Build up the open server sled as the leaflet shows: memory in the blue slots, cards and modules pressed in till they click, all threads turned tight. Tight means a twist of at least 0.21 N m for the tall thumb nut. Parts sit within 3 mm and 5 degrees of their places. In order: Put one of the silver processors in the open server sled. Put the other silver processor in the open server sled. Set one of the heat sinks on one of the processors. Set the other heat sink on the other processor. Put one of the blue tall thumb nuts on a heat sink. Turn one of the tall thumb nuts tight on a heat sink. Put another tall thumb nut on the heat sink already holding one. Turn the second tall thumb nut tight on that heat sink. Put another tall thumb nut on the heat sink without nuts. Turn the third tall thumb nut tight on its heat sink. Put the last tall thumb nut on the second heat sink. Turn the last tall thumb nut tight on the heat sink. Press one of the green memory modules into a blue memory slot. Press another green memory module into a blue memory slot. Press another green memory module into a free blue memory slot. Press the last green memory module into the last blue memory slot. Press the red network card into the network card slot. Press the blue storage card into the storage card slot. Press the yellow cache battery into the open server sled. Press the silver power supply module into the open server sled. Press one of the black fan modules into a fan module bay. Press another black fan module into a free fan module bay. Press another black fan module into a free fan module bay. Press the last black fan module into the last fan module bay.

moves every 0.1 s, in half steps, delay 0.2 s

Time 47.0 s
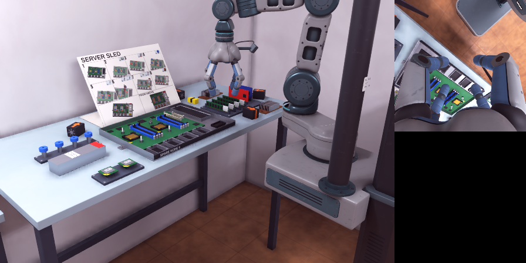C523 R522593566501600500426501433072t500457658i548500658m500548658r452500658e590519546

R417524450t500503499i496500499m500496499r504500499
R417524450499498503500t500501500
R417526450
R417524450501498502500i499500500r501500500
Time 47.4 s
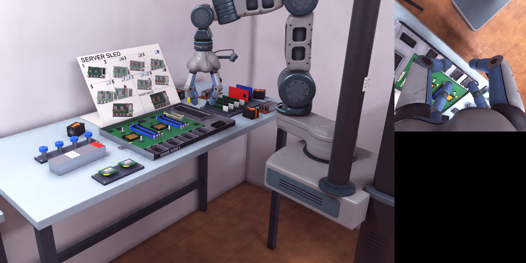C523 R504598555501600500427501432056t500463658i538500658m500538658r462500658e574518545

R419524451
R417524450501498502500
R419526451499498503500
R417526450498498501500
